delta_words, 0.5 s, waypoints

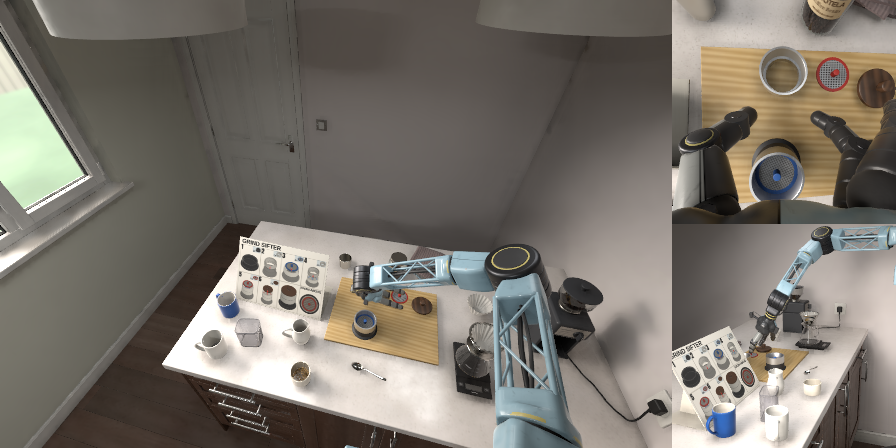R 153 1034 775, 20 88 44, 95 -7 -29, 74, tips 0 -49 176, 30 124 157, 0 48 178, -30 125 157. Base. Camera 1151, 0 64 77, 100 0 0

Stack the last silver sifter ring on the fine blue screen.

R right 25 down 24 away 77 tipaway 15 cw 15 tipright 3 open 38t500481500i500500501m500519500r500499500 B500500500
